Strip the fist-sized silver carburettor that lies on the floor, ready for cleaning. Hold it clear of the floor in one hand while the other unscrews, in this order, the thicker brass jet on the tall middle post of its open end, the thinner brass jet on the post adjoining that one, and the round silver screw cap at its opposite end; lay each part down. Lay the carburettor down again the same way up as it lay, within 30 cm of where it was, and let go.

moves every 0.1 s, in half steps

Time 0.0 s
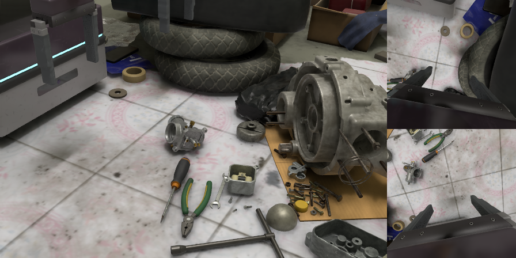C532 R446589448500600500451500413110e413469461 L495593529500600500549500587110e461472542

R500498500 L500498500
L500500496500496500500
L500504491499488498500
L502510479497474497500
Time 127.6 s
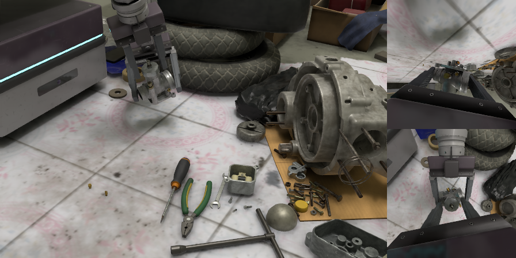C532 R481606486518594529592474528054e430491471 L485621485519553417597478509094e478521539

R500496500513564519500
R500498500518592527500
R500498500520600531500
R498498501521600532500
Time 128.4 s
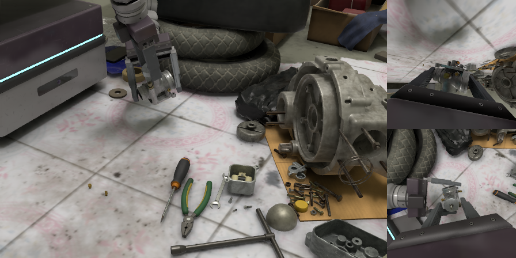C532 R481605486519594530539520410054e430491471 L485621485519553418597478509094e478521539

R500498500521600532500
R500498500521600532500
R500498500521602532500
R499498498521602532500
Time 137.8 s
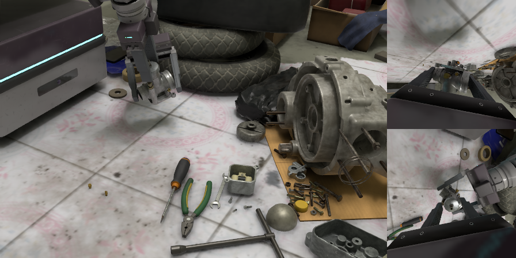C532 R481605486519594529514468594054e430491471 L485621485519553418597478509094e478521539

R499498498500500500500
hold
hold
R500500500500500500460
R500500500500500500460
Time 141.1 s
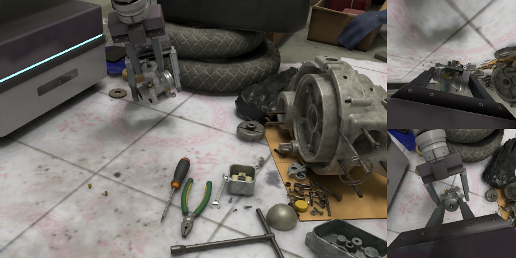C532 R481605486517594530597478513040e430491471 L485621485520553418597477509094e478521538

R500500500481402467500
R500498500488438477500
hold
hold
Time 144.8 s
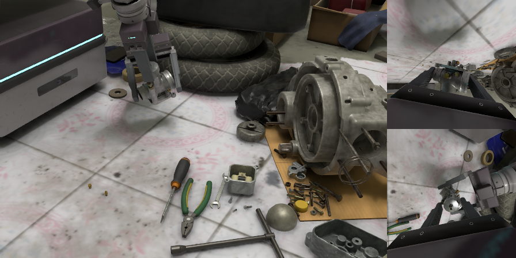C532 R481605486518594530514467594054e430491471 L485621485520553418597478509094e478521538

R500498500516582526500
R500498500507540512500
hold
hold
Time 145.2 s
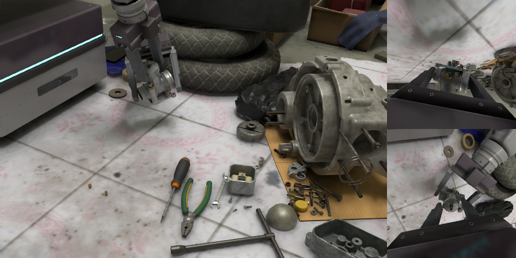C532 R481605486519594530551465579054e430491471 L485621485520553418597478509094e478521538

R497496499
R497492497500500500460
R499494498500500500460
R500496500500500500460
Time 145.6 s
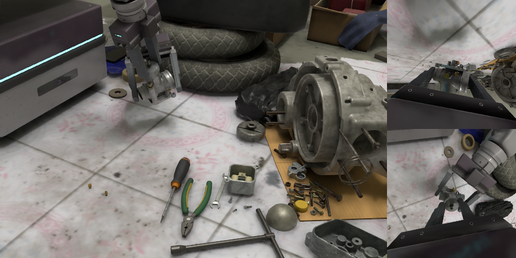C532 R481605486519594530551465579041e430490471 L485621485520553418597478509094e478521538

R500498500500500500490
R500498500499492498490
R500498500492456486490
R500498500483418472500
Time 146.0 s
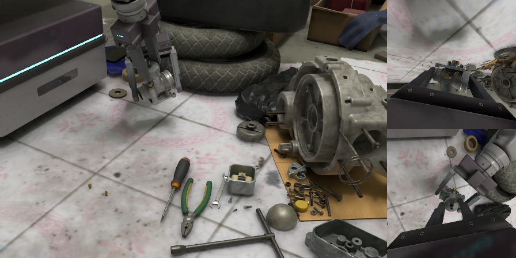C532 R481605486518594530545465582041e430490471 L485621485520553418597478510094e478521538

R500498500479400468500
R500498500479396468500
R500498500478394466500
R500498500480394465500
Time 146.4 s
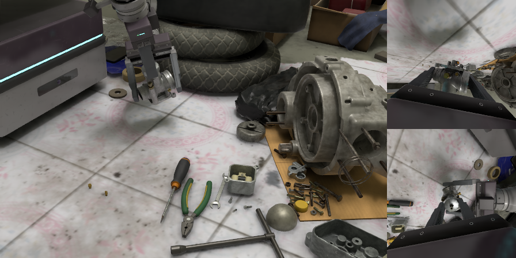C532 R481605485518594529460480590041e430490471 L485621485520553418597478509094e478521538

R500498500479396468500
R500498500479396468500
R500498500478394466500
R500498500480394465500
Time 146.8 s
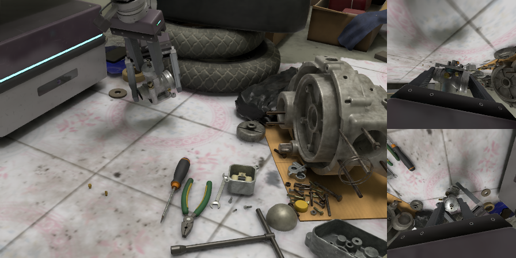C532 R481605485518594529407507536041e430490471 L485621485520553418597477509094e478521538

R500498500481394467500
R500498500479396468500
R500498500478396466500
R498498501478394466500 L499496503498500501500
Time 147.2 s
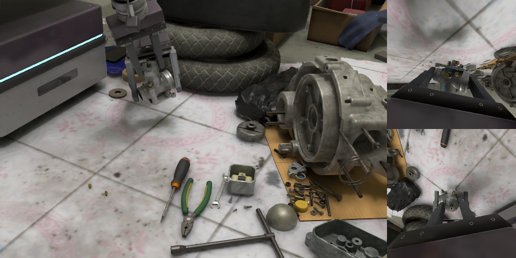C532 R481605485518594529414530458041e430490471 L485621485520553418597477509094e478521538

R500498500481394467500 L499496503499500503500
R500498500481396467500
R500498500478396466500 L500496500
R498498501478394466500
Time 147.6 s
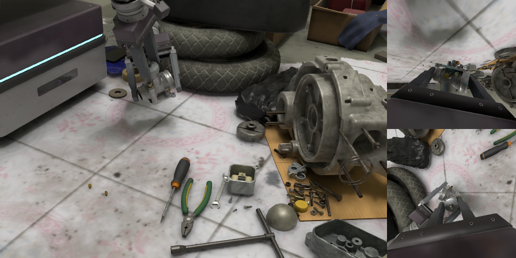C532 R481605486518594530478533408041e430490471 L485621485520553418597478509094e478521539

R498498501478394466500
R500498500478396466500
R499498498479396468500
R499500498479394468500
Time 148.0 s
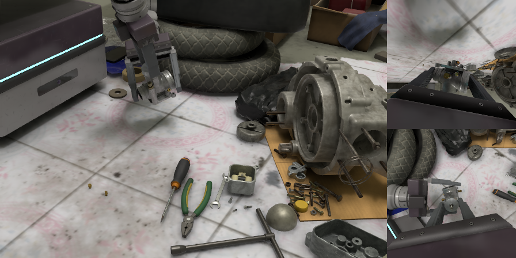C532 R481604486518594530556515418041e430490471 L485621485520553418597478509094e478521539

R497500499478394466500
R498498501478396466500
R500498500478396466500
R500500500478394466500
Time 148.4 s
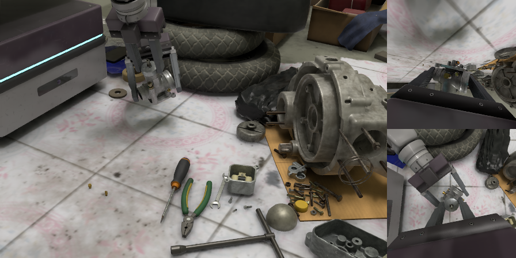C532 R481604486518594530597487482041e430490471 L485621485520553418597478509094e478521539

R499500498478394466500
R499498498479402468500
R500498500487440480500
R500498500494478492500
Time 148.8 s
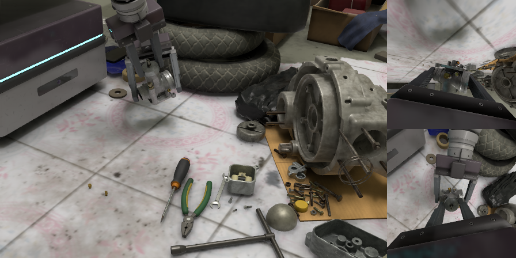C532 R481604486518594530583469546041e430490471 L485621485520553418597478509094e478521538

hold
hold
R500500500499500498513
hold
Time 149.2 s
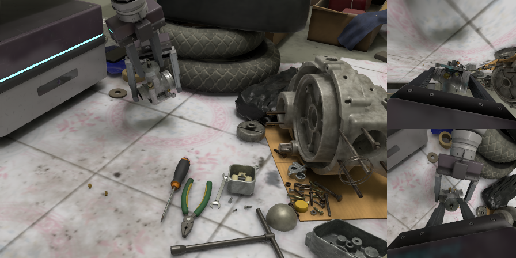C532 R481605486518594530582469548049e430490471 L485621485520553418597478509094e478521538

hold
R500498500500502500500
R500498500501508502500
R500498500508544514500
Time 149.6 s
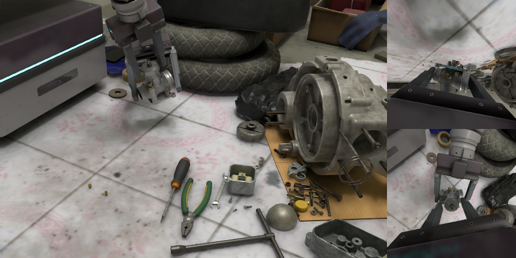C532 R481605486518594529585470543054e430490471 L485621485520553418597478509094e478521539

R500498500518582525500
R500498500520602531500
R499498498521606532500
R500498500522606534500
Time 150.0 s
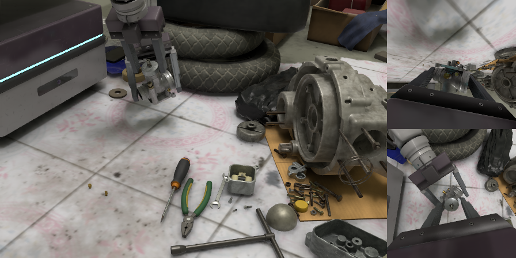C532 R481605485519594529595491469054e430490471 L485621485520553418597478509094e478521539

R500498500522604534500
R498498501521604532500
R498498501521606532500
R500498500521606532500
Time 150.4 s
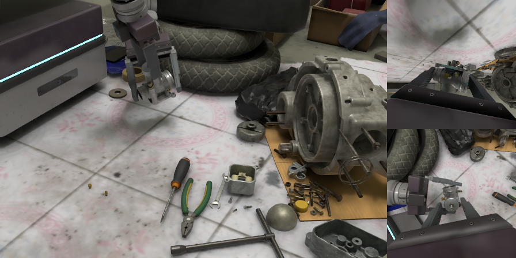C532 R481605486518594529553516417054e430490471 L485621485520553418597478509094e478521539

R500498500521604532500
R500498500521604532500
R500498500521606532500
R500498500521606532500
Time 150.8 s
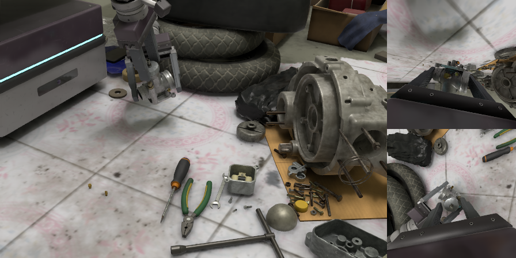C532 R481605486519594529464534413054e430490471 L485621485520553418597478509094e478521539

R500498500521606532500
R500498500523606532500
R498498501523604532500
R497498499521604532500
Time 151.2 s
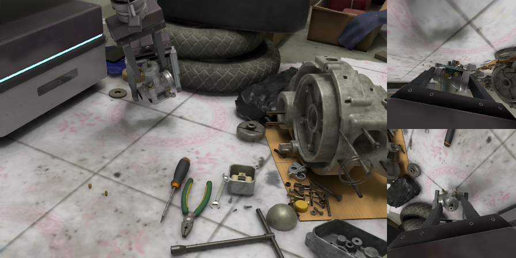C532 R481605486519594530408527471054e430490471 L485621485520553418597478509094e478521539

R500498500522606534500
R500498500521606532500
R500498500521606532500
R500498500521606532500
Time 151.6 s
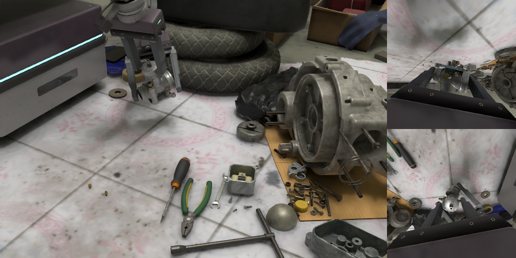C532 R481605486518594529413502548054e430490471 L485621485520553418597478509094e478521539

R500498500521604532500
R500498500521604532500
R500498500521606532500
R500498500521606532500
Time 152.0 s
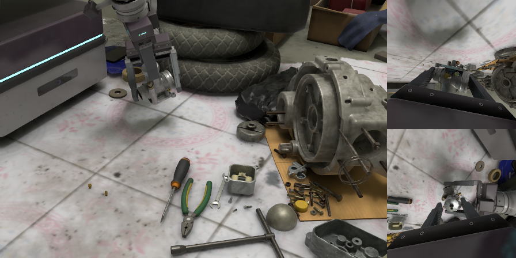C532 R481605486518594530474476594054e430490471 L485621485520553418597478509094e478521539

R500498500521606532500
R500498500521606532500
R498498501520598531500
R498498501513560519500
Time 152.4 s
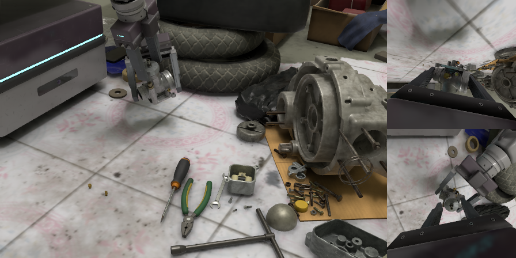C532 R481605486519594530548465581054e430490471 L485621485520553418597478509094e478521539

R500498500503522507500
hold
R500498500500500500500
R497498499500500500460
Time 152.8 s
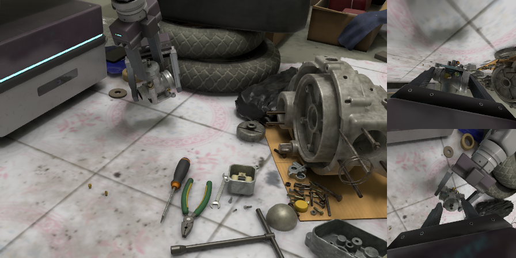C532 R481605486518594529552465578054e430490471 L485621485520553418597478509094e478521539

R499498498500500500460
R500498500500498500460
R500498500500498500490
R500498500498492496490
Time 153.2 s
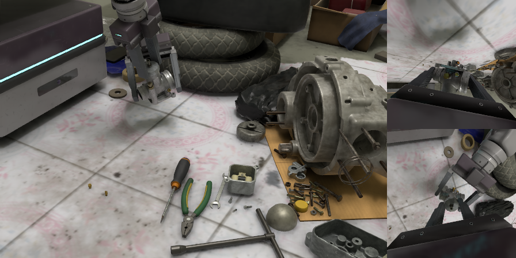C532 R481605485518594530551465579041e430490471 L485621485520553418597479509094e478521539

R500498500492458486490
R500498500484418474500
R500498500481398467500
R498498501478394466500
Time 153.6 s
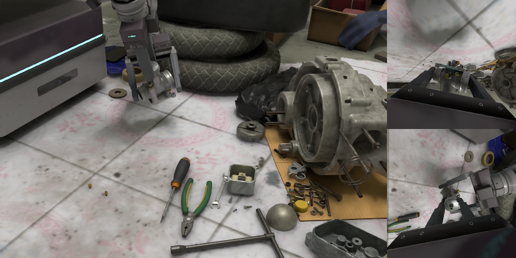C532 R481605485518594530491471595041e430490471 L485621485520553418597479509094e478521539

R498498501478394466500
R500498500479394468500
R500500500479396468500 L500496500501500497500
R500500500479396468500
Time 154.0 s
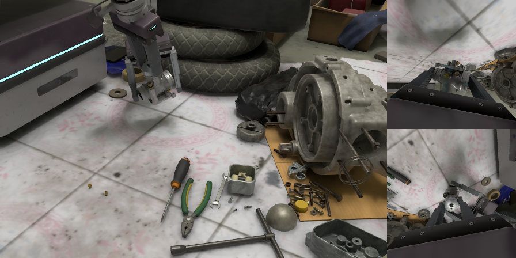C532 R481605486519594530421496562041e430490471 L485621485520553418597478509094e478521538

R500498500478394466500
R500498500478394466500
R500500500479394468500
R500500500479394468500
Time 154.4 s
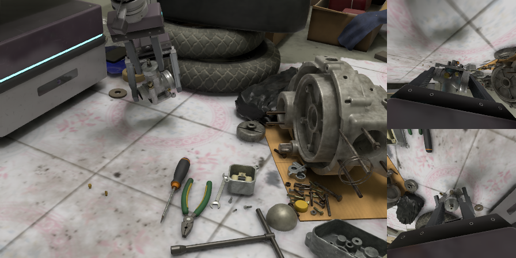C532 R481604486518594530402520497041e430490471 L485621485520553418597478509094e478521538

R500500500478394466500
R500498500478394466500
R500500500478394466500
R500500500478394466500
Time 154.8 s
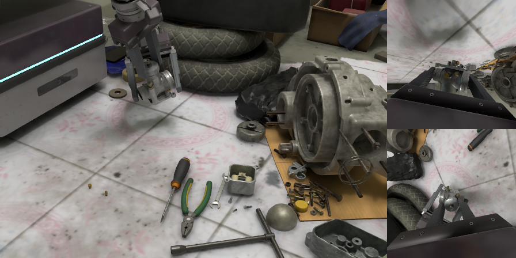C532 R481604486518594530450535421041e430490471 L485621485520553418597477509094e478521538

R500500500478396466500
R500500500478396466500
R500500500478394466500
R500500500478394466500
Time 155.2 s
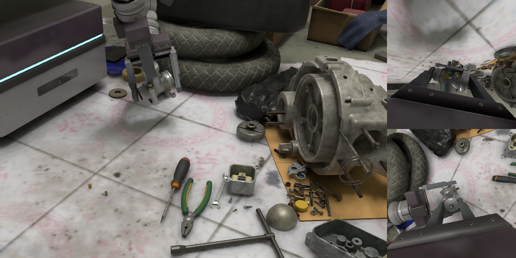C532 R481604486518594530519526405041e430490471 L485621485520553418597477509094e478521538

R500500500478396466500
R500500500478396466500
R500500500478394466500
R500500500478394466500
